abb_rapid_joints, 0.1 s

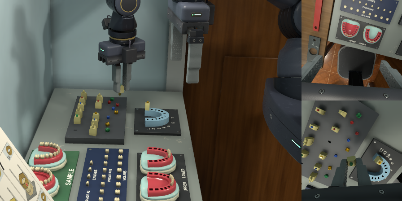R joints 5 40 1 91 -27 51 80, 516 -250 94, 0 0 -100, -92 -40 0, 16. L joints -29 26 -7 90 -16 73 29, 451 96 275, 0 0 -100, 0 -100 0, 110. Torso joints 519. Base. Camera 686 934 580, -19 -90 -40, -98 19 4
T_ROB_R: MoveAbsJ [4.7,40.4,0.9,90.6,-27.2,50.7,80.0], vmax, fine, tool0;
T_ROB_R: g_MoveTo 16.2;
T_ROB_L: MoveAbsJ [-29.3,25.6,-7.1,90.4,-16.1,72.9,28.7], vmax, fine, tool0;
T_ROB_L: g_MoveTo 110.0;
Set_torso [518.8];
Set_base [0.0,0.0,0.0];

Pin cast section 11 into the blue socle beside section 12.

T_ROB_R: MoveAbsJ [7.4,36.4,4.1,98.4,-31.0,48.0,65.3], vmax, fine, tool0;
T_ROB_R: g_MoveTo 14.9;
Set_base [-0.1,0.0,0.0];
